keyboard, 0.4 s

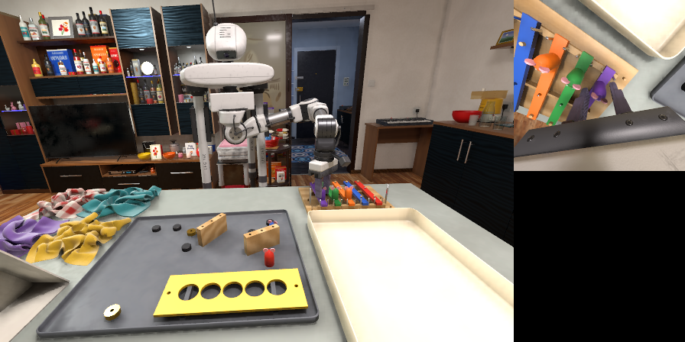R 216 344 744, 0 100 0, -71 0 -70, 37. Base. Camera 411, -1 33 95, 100 4 0

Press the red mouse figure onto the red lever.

> a1 r27 s2 z7
